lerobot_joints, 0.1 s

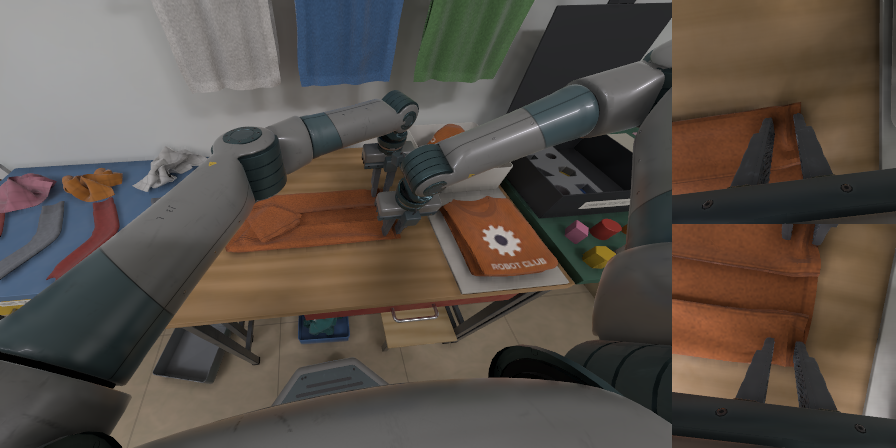R joints 107 46 -124 137 -113 68 -83, 482 -227 18, 24 -2 -97, -5 -100 1, 26. L joints 83 -19 -89 51 80 -87 -114, 629 -236 17, 6 -1 -100, -6 -100 1, 26. Torso joints 599. Base. Camera 128 -15 537, 61 -10 -79, -17 -99 0
{"right_j1.pos": 106.7, "right_j2.pos": 45.8, "right_j3.pos": -123.7, "right_j4.pos": 136.6, "right_j5.pos": -112.7, "right_j6.pos": 68.4, "right_j7.pos": -82.8, "right_grip.pos": 20, "left_j1.pos": 83.4, "left_j2.pos": -18.6, "left_j3.pos": -88.8, "left_j4.pos": 50.9, "left_j5.pos": 80.0, "left_j6.pos": -86.9, "left_j7.pos": -113.7, "left_grip.pos": 20, "t1.pos": 598.6, "forward.pos": 0.0, "left.pos": 0.0, "turn_left.pos": 0.0}

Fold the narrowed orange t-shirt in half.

{"right_j1.pos": 106.3, "right_j2.pos": 45.3, "right_j3.pos": -123.6, "right_j4.pos": 136.2, "right_j5.pos": -112.2, "right_j6.pos": 68.1, "right_j7.pos": -82.8, "right_grip.pos": 17, "left_j1.pos": 83.2, "left_j2.pos": -18.1, "left_j3.pos": -88.9, "left_j4.pos": 51.3, "left_j5.pos": 79.9, "left_j6.pos": -86.9, "left_j7.pos": -113.7, "left_grip.pos": 16, "t1.pos": 598.1, "forward.pos": -0.1, "left.pos": 0.1, "turn_left.pos": 0.0}
